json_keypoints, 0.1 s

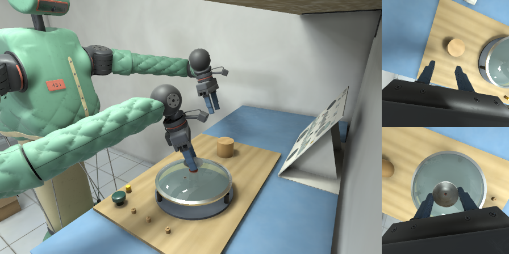R 796 -19 950, 27 18 -94, 54 -84 -1, 59. L 717 287 1014, 32 2 -95, 7 -100 0, 50. Base. Camera 1123 -537 1325, -49 78 -39, 85 53 -3
{"right": {"points": [763.1, -41.5, 1063.4, 774.8, 14.0, 950.5, 817.2, -52.6, 949.7]}, "left": {"points": [679.3, 284.8, 1127.5, 719.5, 252.2, 1013.8, 714.7, 321.7, 1013.5]}, "base": [0.0, 0.0, 0.000]}

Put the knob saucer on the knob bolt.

{"right": {"points": [763.2, -41.7, 1059.3, 777.5, 9.6, 946.4, 814.6, -48.5, 945.7]}, "left": {"points": [679.5, 284.5, 1127.5, 719.6, 252.0, 1013.8, 714.8, 321.5, 1013.5]}, "base": [0.0, -0.1, 0.000]}
